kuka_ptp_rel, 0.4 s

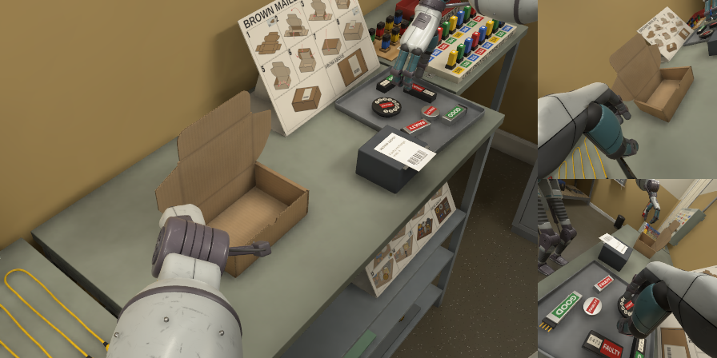R joints 93 63 -74 59 122 -87 -97, 716 -565 93, 0 3 -100, 1 100 3, 45, tips 21 25 153, 30 90 155, 6 90 154. L joints 95 72 -81 122 59 -42 30, 670 249 156, 15 -9 -98, -85 49 -17, 46, tips 22 -24 154, 30 -91 154, 6 -91 155. Torso joints 467. Base. Camera 141 670 952, 48 -56 -68, -76 -65 0

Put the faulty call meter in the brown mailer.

R: PTP_REL {A1 0.77, A2 -1.31, A3 0.04, A4 -7.65, A5 -1.08, A6 -3.45, A7 -4.99}
L: PTP_REL {A1 -0.01, A2 0.02, A3 0.00, A4 0.05, A5 -0.01, A6 -0.02, A7 0.03}
L: GRIP(46.7)
L: SET_thumb({thumb_x -0.2, thumb_y -0.5, thumb_z -0.9})
